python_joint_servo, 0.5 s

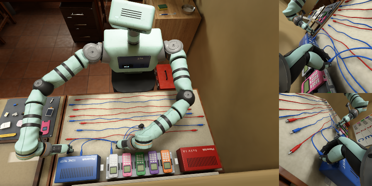R joints 69 69 -55 60 155 -103 -56, 558 -376 53, 0 0 -100, 0 100 0, 5, tips 13 29 104, 20 48 105, 5 47 105. L joints 93 25 -74 63 127 -66 -22, 558 -86 54, 0 0 -100, 0 100 0, 5, tips 12 -29 104, 20 -47 106, 5 -48 105. Torso joints 201. Base. Camera 725 -45 892, -51 7 -86, 8 100 4
right.servo_j([1.207, 1.205, -0.958, 1.041, 2.702, -1.792, -0.969])
right.gripper.move(0.005)
right.move_thumb(0.013, 0.029, 0.104)
right.move_index(0.020, 0.048, 0.105)
right.move_middle(0.005, 0.047, 0.105)
left.servo_j([1.630, 0.428, -1.289, 1.101, 2.222, -1.147, -0.391])
left.gripper.move(0.005)
left.move_thumb(0.012, -0.029, 0.104)
left.move_index(0.020, -0.047, 0.106)
left.move_middle(0.005, -0.048, 0.105)
torso.move(0.201)
base.move(0.000, 0.000, 0.000)

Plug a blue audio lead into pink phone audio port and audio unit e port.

right.servo_j([1.215, 1.123, -0.868, 0.925, 2.674, -1.921, -0.959])
right.gripper.move(0.000)
right.move_thumb(0.014, 0.045, 0.098)
right.move_index(0.019, 0.040, 0.102)
right.move_middle(0.004, 0.039, 0.101)
left.servo_j([1.636, 0.423, -1.292, 1.068, 2.210, -1.127, -0.361])
left.gripper.move(0.000)
left.move_thumb(0.014, -0.045, 0.099)
left.move_index(0.018, -0.038, 0.102)
left.move_middle(0.004, -0.041, 0.102)
torso.move(0.200)
